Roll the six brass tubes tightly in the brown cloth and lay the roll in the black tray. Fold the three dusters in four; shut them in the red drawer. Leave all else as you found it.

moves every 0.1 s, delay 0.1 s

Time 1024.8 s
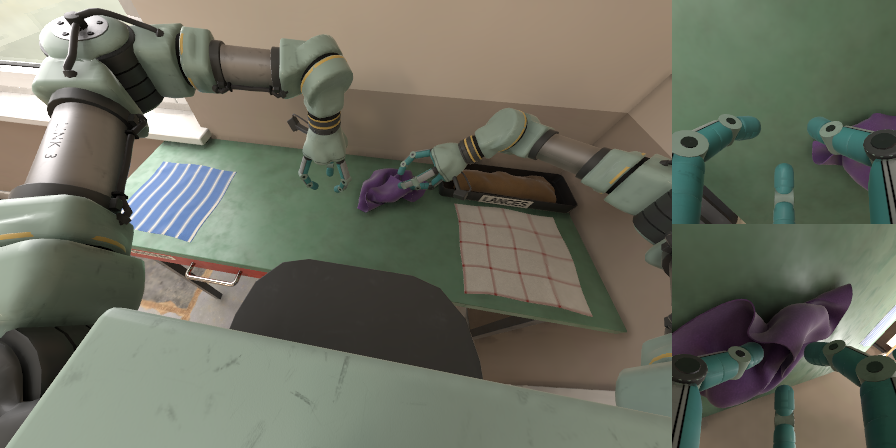C556 R546613361431571512429430508039t500472646i524514647m476514646e617559291 L494599347500600504518496598045t500531646i527485647m473485647e425533332 E510556

R487499501
R492498500
R496498500
hold
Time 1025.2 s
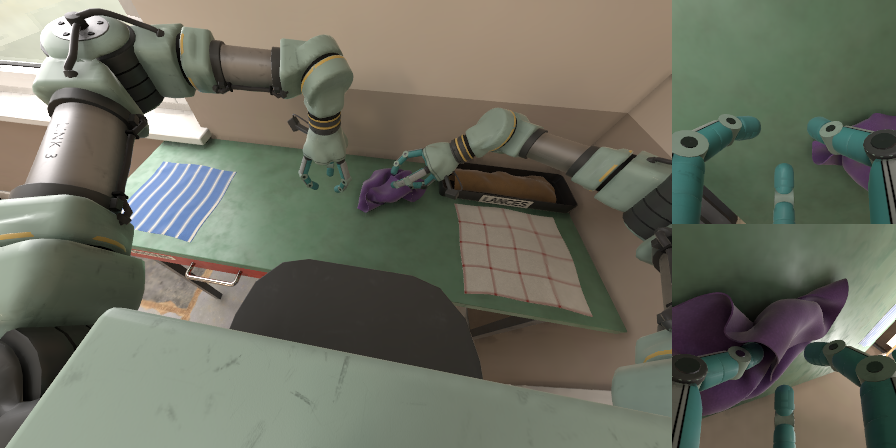C556 R542613361431571512429430509039t500472646i524514647m476514646e615559292 L494599347500600504517497598045t500531646i527485647m473485647e425533332 E510556

hold
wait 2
Rt500503500i496498500m503498500
Rt500504500
R499499499t500504500i496497500m503498500
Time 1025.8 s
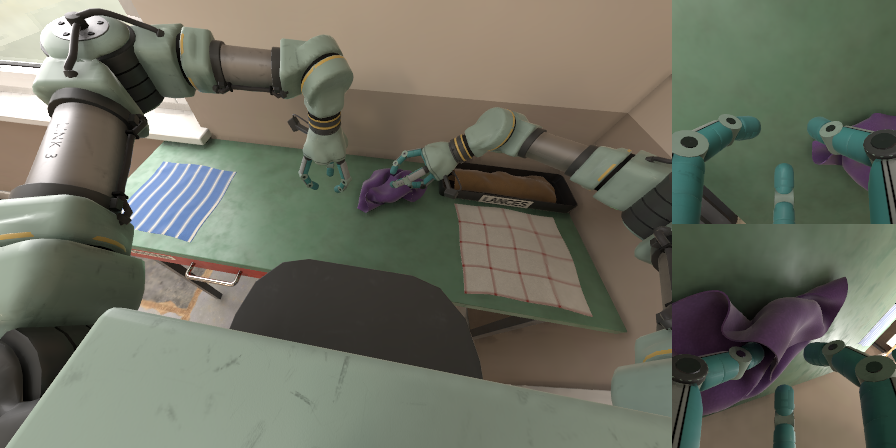C556 R542612362431571512429430509037t500473646i523513647m477514646e615559293 L494599347500600504518497598045t500531646i527485647m473485647e425533332 E510556

Rt500504500i496497500m504498500
Rt500504500i496497500m503498500
Rt500504500i495498500m504498500
Rt500504500i495498500m504498500
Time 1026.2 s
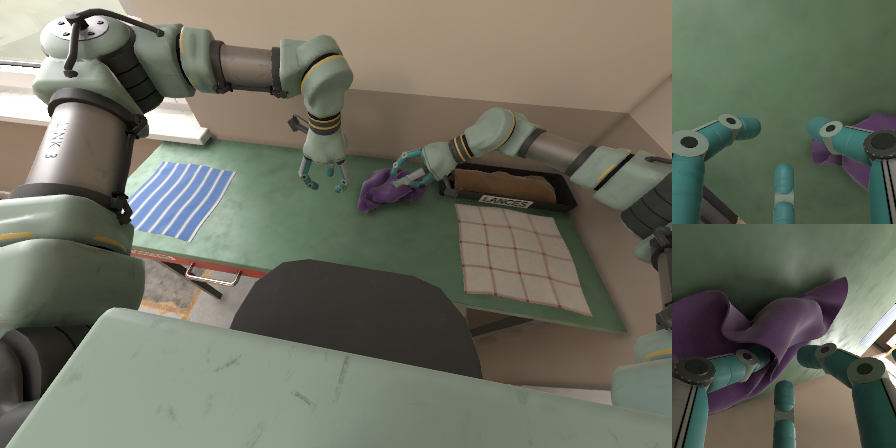C556 R542613362431571512429430509027t500478646i518510647m481511646e615559293 L494599347500600504518497598045t500531646i527485647m473485647e425533332 E510556

Rt500504500i495498500m504498500
Rt500504500i495497500m504497500
Rt500504500i495497500m504497500
Rt500504500i495497499m504497500
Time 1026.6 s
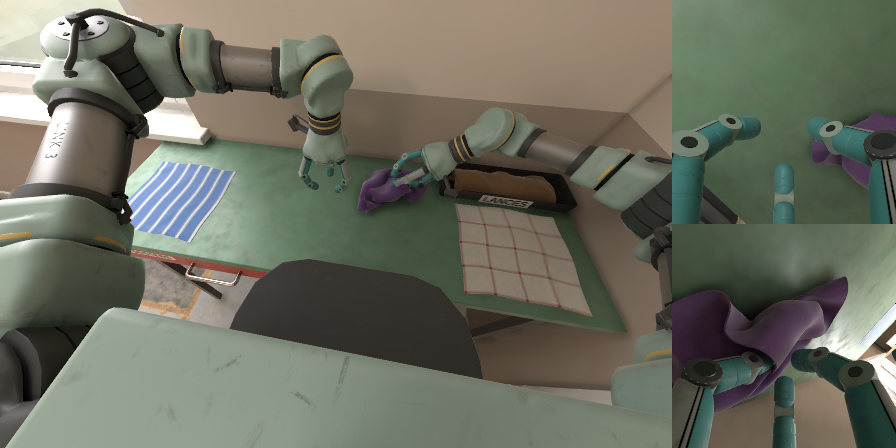C556 R542613362431571512429430509016t500483646i513508647m485509646e615559293 L494599347500600504518497598045t500531646i527485647m473485647e425533332 E510556

Rt500504500i495497499m504498500
Rt500504500i495497500m504498500
Rt500504500m504498500
Rt500504500i496498500m504497500
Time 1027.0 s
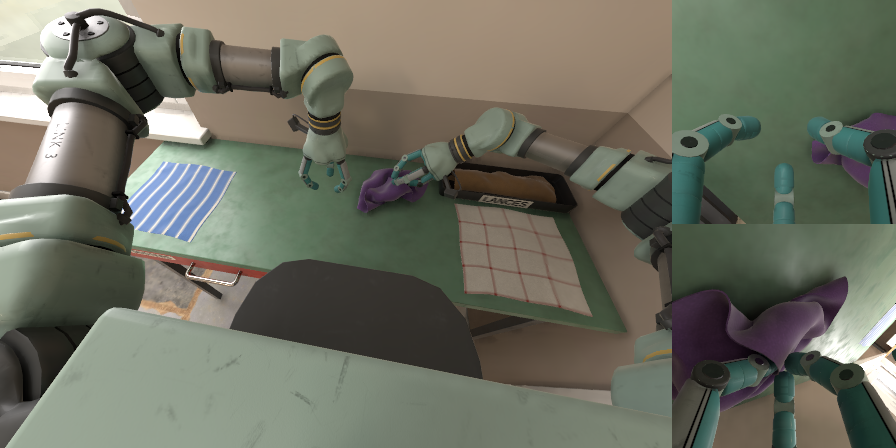C556 R542613362431571512429430509006t500488646i507504647m490506647e615559293 L494599347500600504518497598045t500531646i527485647m473485647e425533332 E510556

Rt500505500i495497500m504497500
Rt500506500m505497500
Rt500505499i494495499m505496499
Rt500502498m506495499
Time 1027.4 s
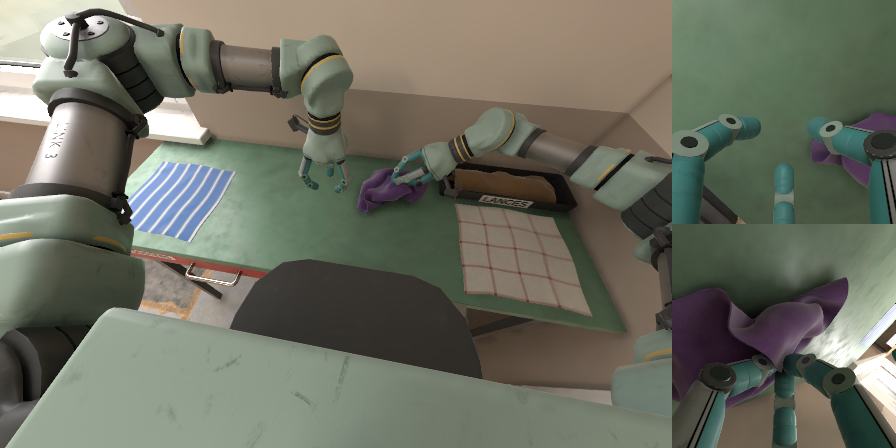C556 R542613362431571512429430509002t500489649i505505649m492506648e615559293 L494599347500600504518497598045t500531646i527485647m473485647e425533332 E510556

Rm507495498
Rt500511495i489492493m510493494
Rt500524488i475485480m524486481
Rt500533479i464479464m535480466
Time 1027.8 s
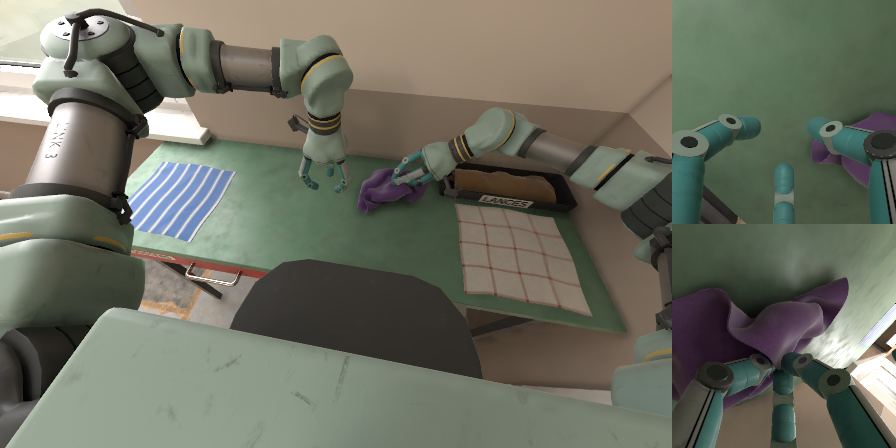C556 R542613362431571512429430509001t500488648i505503649m493504649e615559293 L494599347500600504518497598045t500531646i527485647m473485647e425533332 E510556

Rt500535476i462477459m537478462
hold
hold
R500499499
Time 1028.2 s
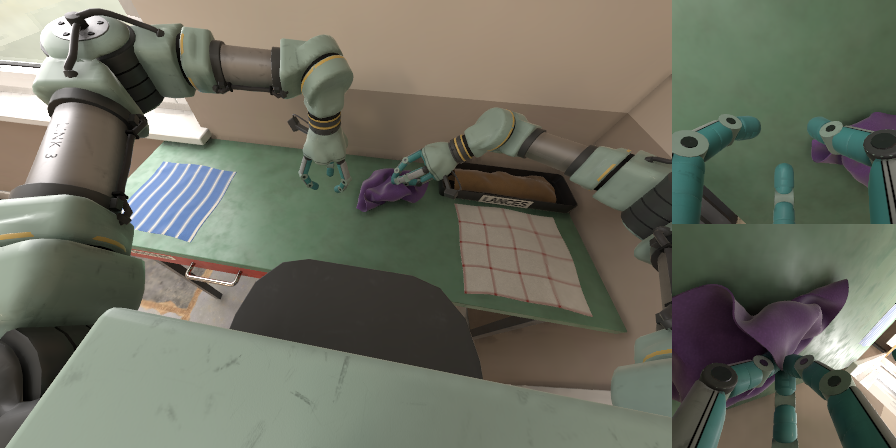C556 R542613362431571512429430509000t500490648i504504649m494505648e615559293 L494599347500600504518497598045t500531646i527485647m473485647e425533332 E510556

hold
R500500499
hold
R499500498
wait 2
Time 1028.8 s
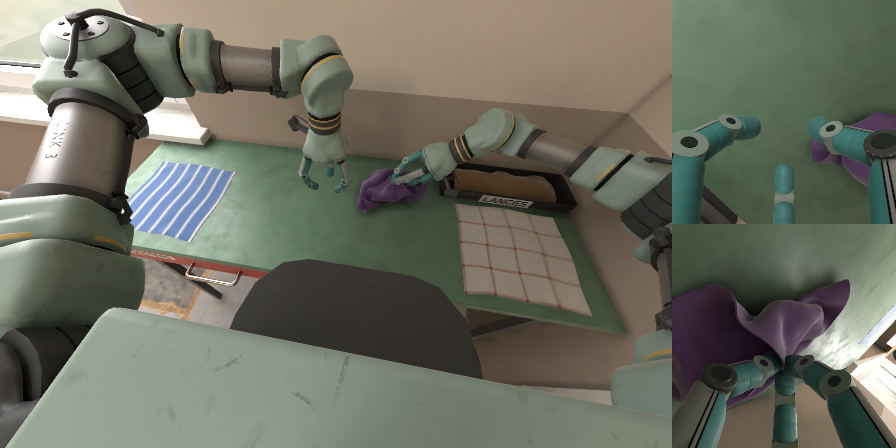C556 R542613362431571512429430509000t500490648i504504649m494505648e615559293 L494599347500600504518497598045t500531646i527485647m473485647e425533332 E510556

hold
R500500499
hold
hold
R499499499
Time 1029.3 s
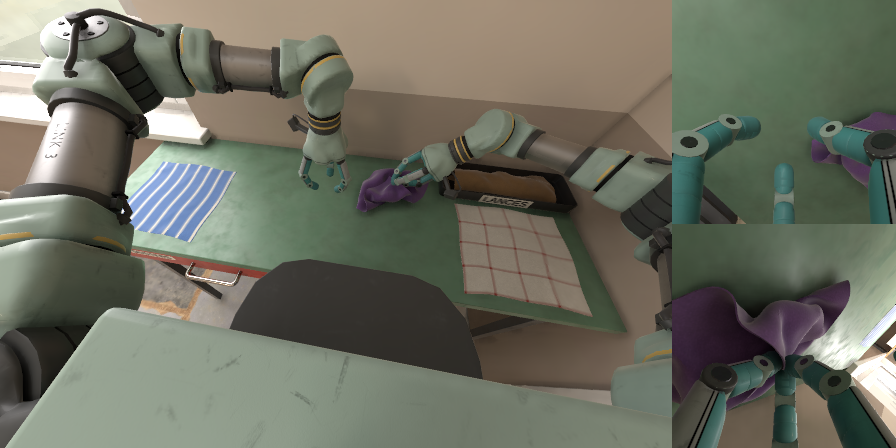C556 R542613362431571512429430509000t500490648i504504649m494505648e615559293 L494599347500600504518497598045t500531646i527485647m473485647e425533332 E510556

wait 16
R500498499
R500493496
R501487493
R502479488
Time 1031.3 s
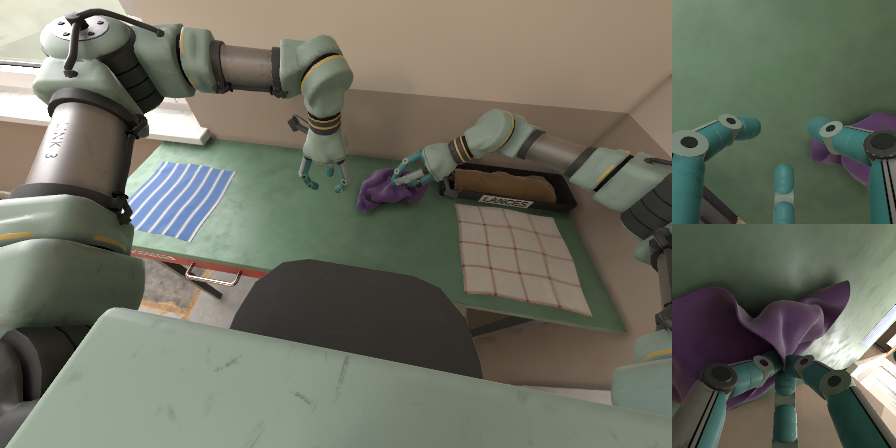C556 R542613361431571512429430509000t500490648i504504649m494505648e615559293 L494599347500600503518497598045t500531646i527485647m473485647e425533332 E510556

R503472485
R504467482
R504466480
R505468478499500497500
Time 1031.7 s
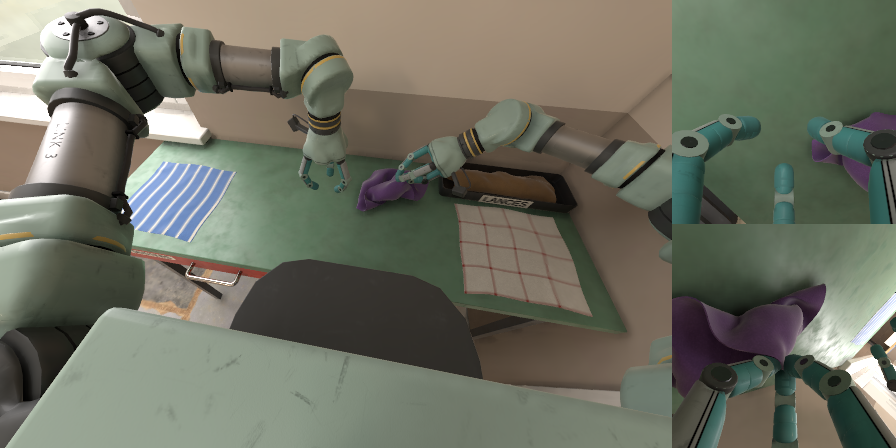C556 R543605357431571512429430509000t500490648i504504649m494505648e619555290 L494599347500600503518497598045t500531646i527485647m473485647e425533332 E510556

R505472475499500494500
R505477471498500490500
R505482468497500486500
R505485465497500483500
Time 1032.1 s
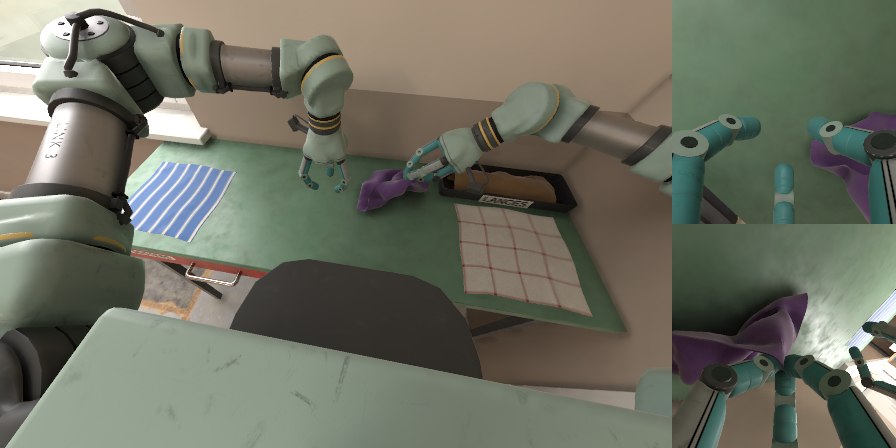C556 R545597349435575512425434510000t500490648i504504649m494505648e623548285 L494599347500600503517497598045t500531646i527485647m473485647e425533332 E510556

R505488463496500480500
R506489462496500479500
R506489463496500480500
R505490468497499483500e494468498
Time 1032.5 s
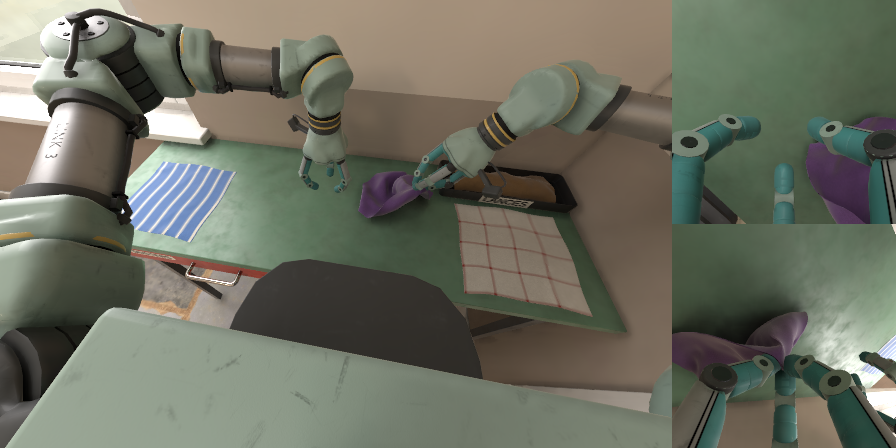C556 R547593338452588508413452512000t500490648i504504649m494505648e624538282 L494599347500600503517497598045t500531646i527485647m473485647e425533332 E510556

R504492475497500486500e494476500
R502495484e493482502
R501497492499500495500e495492503
hold
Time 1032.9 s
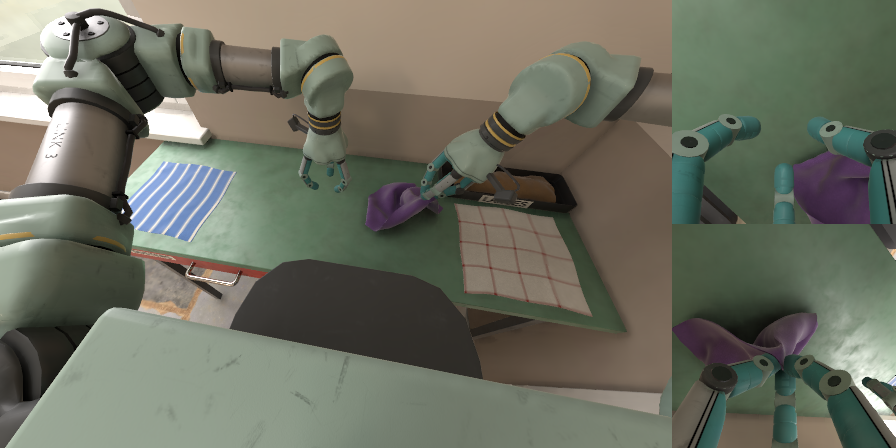C556 R549592331465594506407465513000t500490648i504504649m494505648e623529282 L494599348500600504518497598045t500531646i527485647m473485647e425533332 E510556

hold
hold
R499499499
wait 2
R498493500 L497498500500500497500t500504500i504498500m497498500
R497487501500500501500 L495497501499500495500t500507500i506496500m494496500
